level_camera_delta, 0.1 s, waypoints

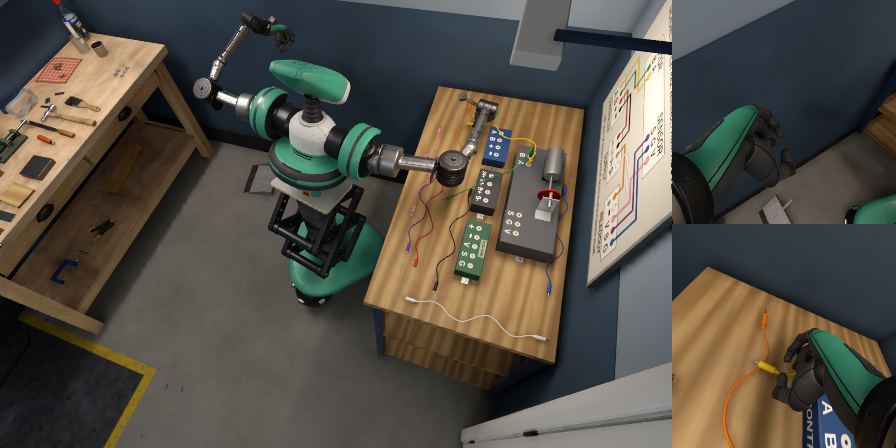R 447 1314 1209, -15 99 7, 56 3 83, 9, tips 17 30 106, 18 64 108, 7 44 74, -10 40 66, -22 39 60. L -333 1120 1543, 28 94 -19, -49 -3 -87, 9, tips 17 -30 106, 18 -64 108, 6 -43 74, -10 -40 66, -22 -39 60. Base. Camera 1347, -10 86 50, 99 11 0

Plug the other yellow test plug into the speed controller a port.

R495517502494507491499t501500501i500500500m500500500r500500500l500500500 L501499501500500500499t500500500i500500500m500500501r500500500l501500500 B500500500
